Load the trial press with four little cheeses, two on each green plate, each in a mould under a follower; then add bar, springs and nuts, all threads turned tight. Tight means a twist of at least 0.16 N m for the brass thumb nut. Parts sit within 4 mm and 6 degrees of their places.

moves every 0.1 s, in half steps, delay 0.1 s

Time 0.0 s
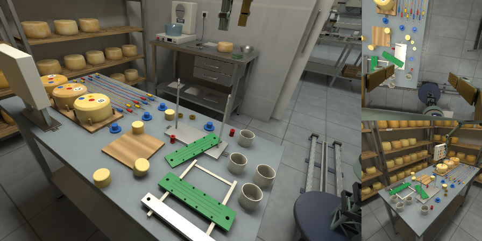C534 R555525439500600500557500582176e664404410

hold
B500503500
B500511500
B500522500
B500534500
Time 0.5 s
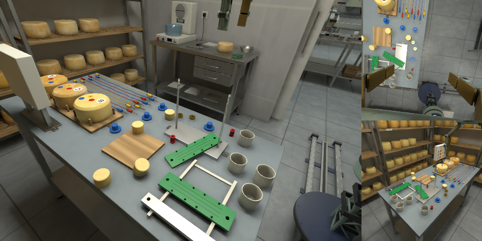C534 R554525437500600500557500582176e663404408

B500544500
B500552500
B500558500
B500563500
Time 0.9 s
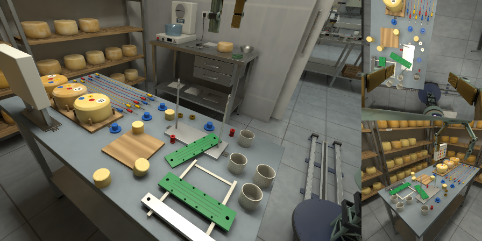C534 R541525419500600500557500582176e650404389

B500565500
B500565500
B500563500
B500559500
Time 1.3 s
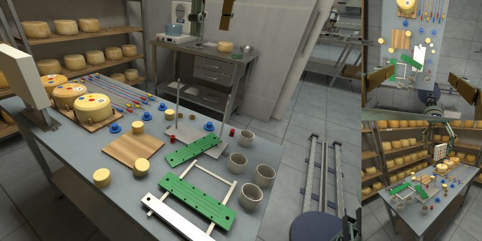C534 R528525399500600500557500582176e638404372

B500553500
B500545499
B500536500
B500525500
